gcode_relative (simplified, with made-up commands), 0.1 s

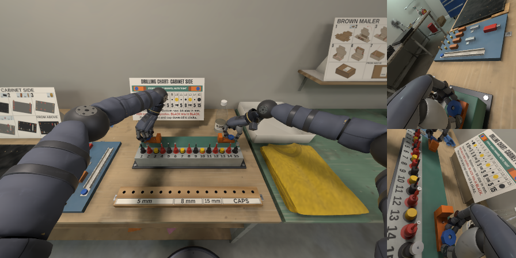R 610 -197 106, 0 -1 -100, 57 82 0, 26, tips 15 25 125, 24 67 126, 6 67 126, -10 40 66, -21 39 59. L 611 233 107, 0 0 -100, 73 -68 0, 27, tips 15 -26 125, 24 -68 126, 6 -67 126, -10 -40 66, -21 -39 60. Base. Camera 134 0 579, 75 0 -66, -1 -100 0

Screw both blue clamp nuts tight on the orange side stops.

T1 G91 G1 X0.0 Y0.0 Z0.0 A0.0 B0.0 C-0.5 S11.2
T1 M100 (thumb) 0.0 0.1 -1.0
T1 M100 (index) -0.8 -2.9 -1.2
T2 G91 G1 X0.0 Y0.0 Z0.0 A0.0 B0.0 C-0.4 S12.0
T2 M100 (thumb) 0.0 -2.8 0.1
